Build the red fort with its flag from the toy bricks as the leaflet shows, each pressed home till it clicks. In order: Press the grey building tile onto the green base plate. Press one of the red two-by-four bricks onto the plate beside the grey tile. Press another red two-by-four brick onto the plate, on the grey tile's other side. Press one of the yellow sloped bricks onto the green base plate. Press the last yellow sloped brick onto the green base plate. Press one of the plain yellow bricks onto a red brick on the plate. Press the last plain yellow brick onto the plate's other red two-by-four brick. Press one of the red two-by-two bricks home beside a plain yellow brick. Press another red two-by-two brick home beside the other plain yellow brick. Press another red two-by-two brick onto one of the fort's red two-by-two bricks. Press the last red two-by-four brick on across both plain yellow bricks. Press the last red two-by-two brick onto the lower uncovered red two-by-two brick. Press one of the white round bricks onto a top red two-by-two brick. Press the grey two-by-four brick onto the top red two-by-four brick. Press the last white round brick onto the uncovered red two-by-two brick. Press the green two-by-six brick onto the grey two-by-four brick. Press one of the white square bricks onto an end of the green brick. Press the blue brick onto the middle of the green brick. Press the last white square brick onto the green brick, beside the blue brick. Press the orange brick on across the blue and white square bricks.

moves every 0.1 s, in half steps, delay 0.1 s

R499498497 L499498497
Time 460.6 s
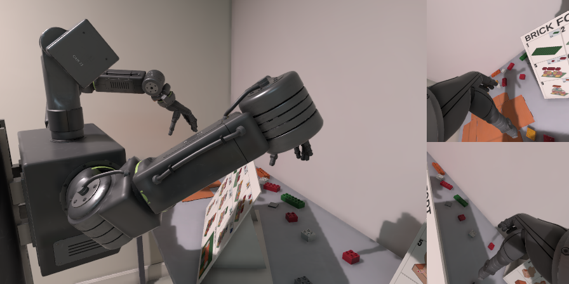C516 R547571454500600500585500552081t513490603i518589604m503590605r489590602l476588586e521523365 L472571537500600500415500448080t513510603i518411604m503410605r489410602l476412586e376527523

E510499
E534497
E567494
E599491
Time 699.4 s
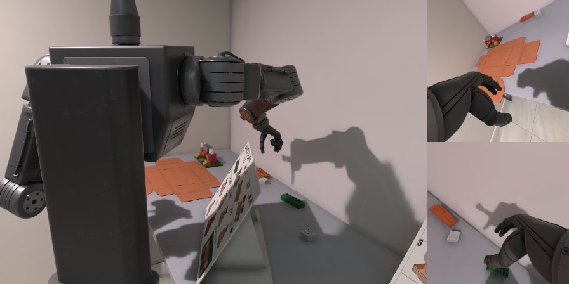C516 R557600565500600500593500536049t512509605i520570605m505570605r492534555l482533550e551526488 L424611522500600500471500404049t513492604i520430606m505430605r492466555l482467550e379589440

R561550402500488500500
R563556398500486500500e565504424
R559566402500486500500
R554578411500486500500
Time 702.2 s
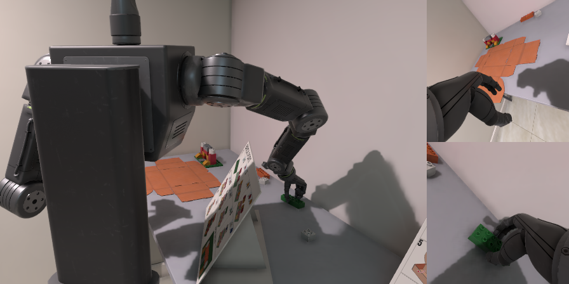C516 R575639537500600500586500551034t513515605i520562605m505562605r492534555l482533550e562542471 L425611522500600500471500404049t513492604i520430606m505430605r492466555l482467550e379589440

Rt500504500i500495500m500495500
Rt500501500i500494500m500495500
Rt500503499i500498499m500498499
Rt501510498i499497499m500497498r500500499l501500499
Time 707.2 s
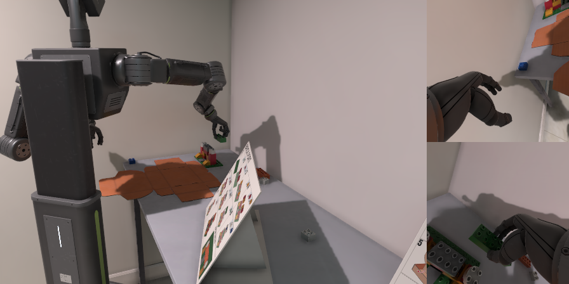C516 R509607654500600500594500534027t512519604i519558605m505558605r491536547l482535543e499526580 L358610631500600500471500404049t513492604i520430606m505430605r492466555l482467550e312589548

R494500503
R479506510
R457512518
R433522532
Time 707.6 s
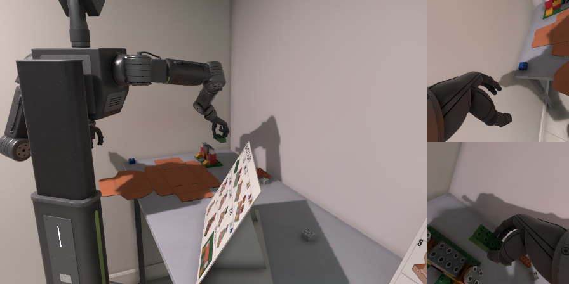C516 R508608654500600500594500534027t511519604i519558605m505558605r491536547l482535543e499526581 L358611631500600500472500404049t513492604i520430606m505430605r492466555l482467550e312589549

R419528540
R427532537
R444530527
R467520515
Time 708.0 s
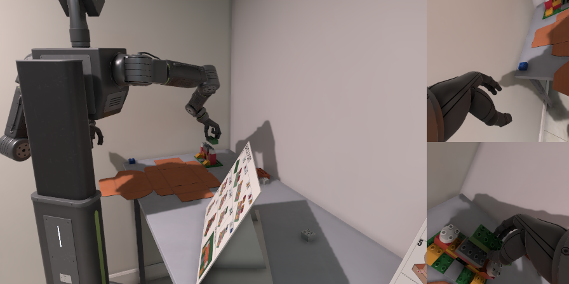C516 R497612660500600500594500534027t511519604i519558605m505558605r491536547l482535543e492530588 L358611631500600500472500404049t513492604i520430606m505430605r492466555l482467550e312589549

hold
hold
R498500498
hold
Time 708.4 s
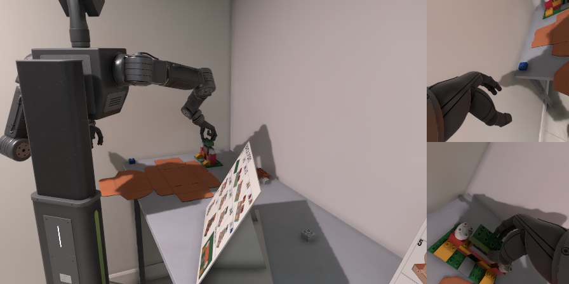C516 R493615662500600500594500534027t511519604i519558605m505558605r491536547l482535543e489533591 L358611631500600500472500404049t513492604i520430606m505430605r492466555l482467550e312589548

Rt502515496
hold
hold
R502498496e498494504
hold
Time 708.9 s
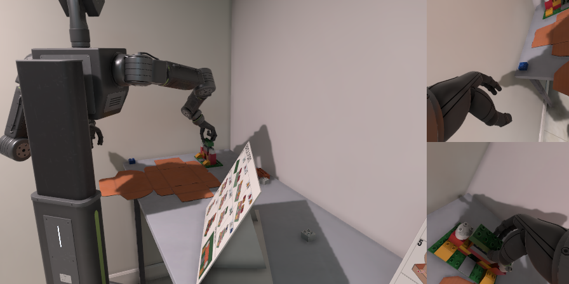C516 R493615662500600500594500534027t512519604i519558605m505558605r491536547l482535543e489533591 L358611631500600500472500404049t513492604i520430606m505430605r492466555l482467550e312589548

hold
hold
hold
R500502498502500500500
R500506498
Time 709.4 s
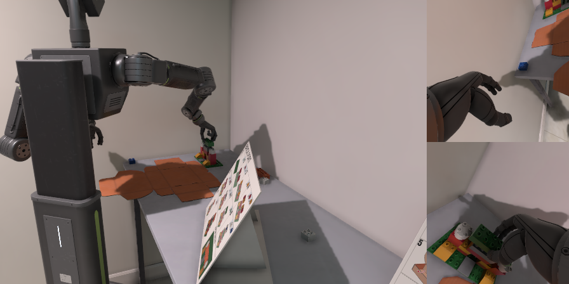C516 R493615662500600500594500534027t512519604i519558605m505558605r491536547l482535543e489532591 L358611631500600500472500404049t513492604i520430606m505430605r492466555l482467550e312589549

R500510498504498500500
R498508498
R498506498502500498500
R498506498
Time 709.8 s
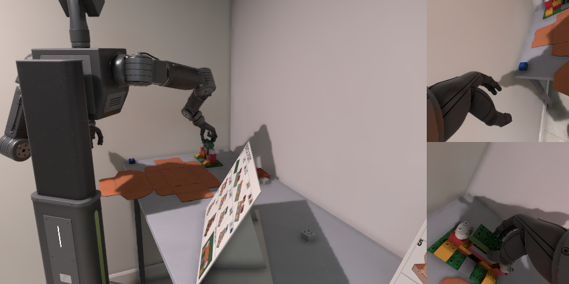C516 R493617662500600502594499535027t512519604i519558605m505558605r491536547l482535543e489533591 L358611631500600500472500404049t513492604i520430606m505430605r492466555l482467550e312589549

R500506498
R500504498500500500500
hold
hold
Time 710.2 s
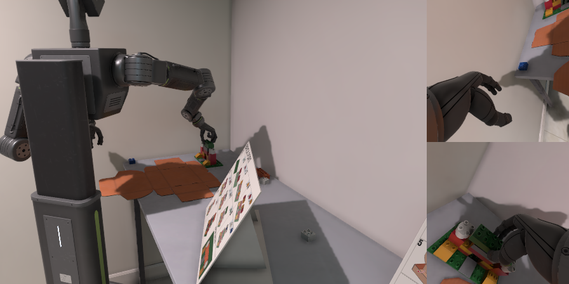C516 R493617662501600502594499534027t512519604i519558605m505558605r491536547l482535543e489533591 L358611631500600500472500404049t513492604i520430606m505430605r492466555l482467550e312589549

Rt502511498i500494499m500494498
Rt500504500i500498500m500498500
R500500498t500499500i500501500m500501500
R500498498t500499500i500501500m500502500
R498492498t500498500i500502500m500502500
R498484498t500498500i500503500m500503500
R500474498t500497500i500503500m500503500
R500470498t500504500i500497500m500497500r500498508l500498507
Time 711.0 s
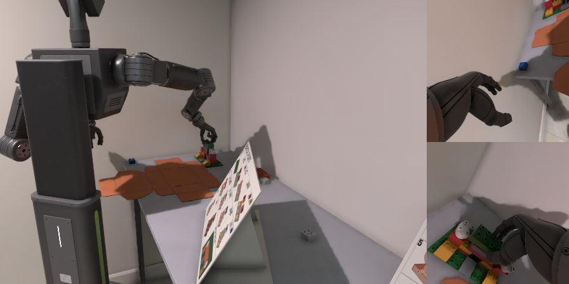C516 R493617662501600502594499534032t512516604i520560605m505561605r491536547l482535543e489533591 L358611631500600500472500404049t513492604i520430606m505430605r492466555l482467550e312589549

R500472498498500500500t501506500i500495500m500495500
R498480496496500502500
R498486498t500505500i500494500m500495500
R500490498498500500500t500504500i500495500m500495500r500500501
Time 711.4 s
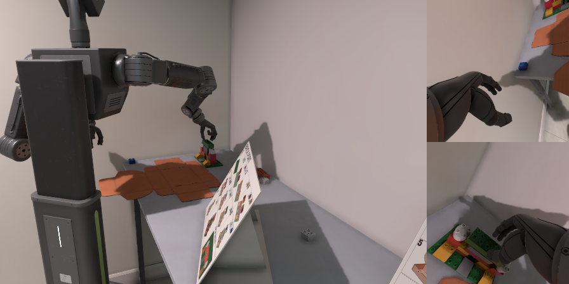C516 R493613662500600501594499534025t513520604i520557605m505558605r492534554l482533549e490531590 L358611631500600500472500404049t513492604i520430606m505430605r492466555l482467550e312589549

Rt500504500i500495500m500495500
Rt500504500i500494500m500495500
R500500498t500504500i500494500m500495500
R498502498t500504500i500494500m500495500
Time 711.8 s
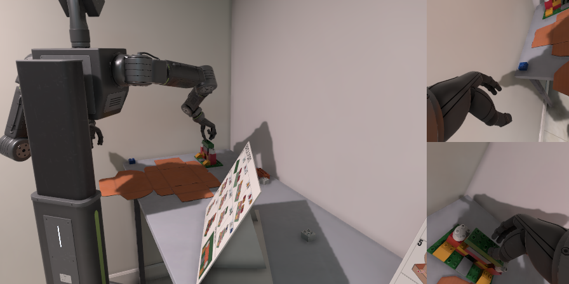C516 R493612662500600500594500534015t513524605i520552606m505552605r492534555l482533550e490530590 L358611631500600500472500404049t513492604i520430606m505430605r492466555l482467550e312589549

R498504498t500505500i500494500m500495500
R498506498t500505500i500494500m500495500
R500508498t500505500m500495500
R500508498t500505500m500496500
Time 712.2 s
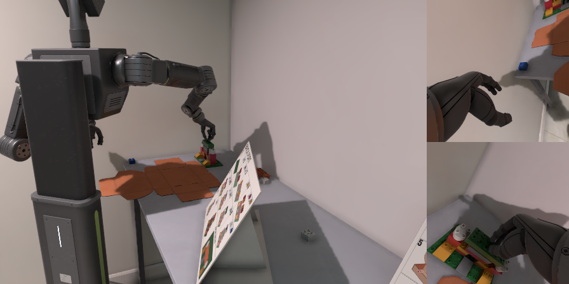C516 R493612662500600500594500534003t513529605i520545606m505546606r492534555l482533550e490531590 L358611631500600500472500404049t513492604i520430606m505430605r492466555l482467550e312589549

R500510498t500505500
R498510498
R498512498t500507497i499496498m500496498r500500499
R498518498t501512496i498494498m500494497r500500497l501501498
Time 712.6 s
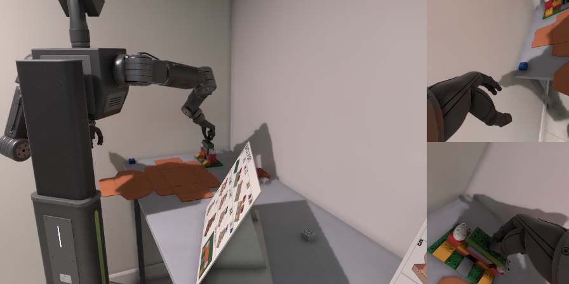C516 R493614662500600500594500534000t513534605i520542606m505542606r492534555l482533550e490531590 L358610631500600500472500404049t513492604i520430606m505430605r492466555l482467550e312589549

R498522498t501516493i498492496m499492495
R498524498t502517493i498492497m499492496
R498524496m499493496r500500498l500500498
R498528496r500500498l500500498
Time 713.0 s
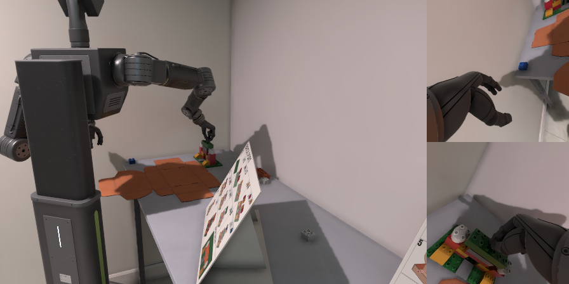C516 R494614662501600501594499534000t512536604i520539604m504540604r492534553l482534548e489532591 L358610631500600500471500404049t513492604i520430606m505430605r492466555l482467550e312589549

Rt502513494i498496498m500495497r500500498
Rr500500498l500500498
Rr500500498
Rt502514494m499496498r500500498l500501498
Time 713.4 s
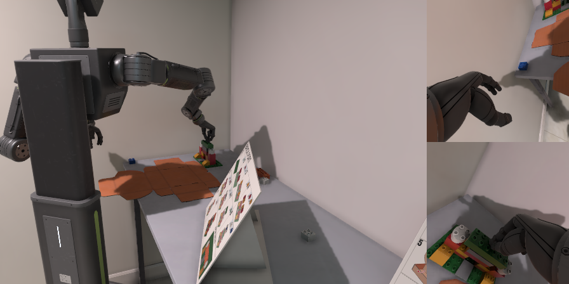C516 R494615662501600501594499534000t512535604i519538604m505539603r492534551l482534546e489533591 L358610631500600500471500404049t513492604i520430606m505430605r492466555l482467550e312589549

Rt501505499i501502501m499501501r500501498
Rt500503499m499502501
R498528496i501503501r500501500
R498534496t501507497i501501500m499500500r500500502l501499501
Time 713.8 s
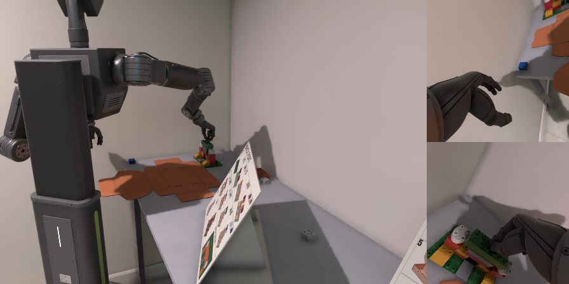C516 R494615662501600501594499534000t512534604i519538604m505539604r492535548l482535544e489533591 L358610631500600500472500404049t513492604i520430606m505430605r492466555l482467550e312589549

R498536496t501513494i499497498m500497498
Rt503518492i499496498m500495497r500501500l500500501
Rm500496498l500501499
Rt504518493m500495498r500501498
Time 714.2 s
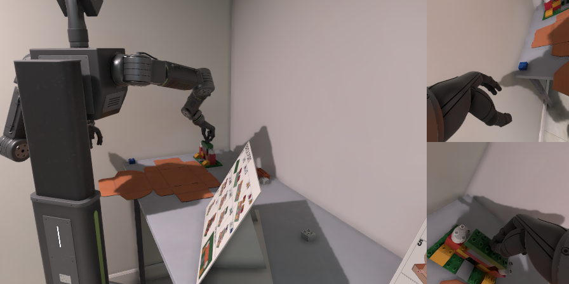C516 R494615662501600502594499534000t511534604i518536603m504538603r492535550l482534545e489533591 L357610630500600500472500404049t513492604i520430606m505430605r492466555l482467550e312589549

Ri499498499
Rr500501498l500500499
R498530496
R498518496e496500502
R498504496e500492502
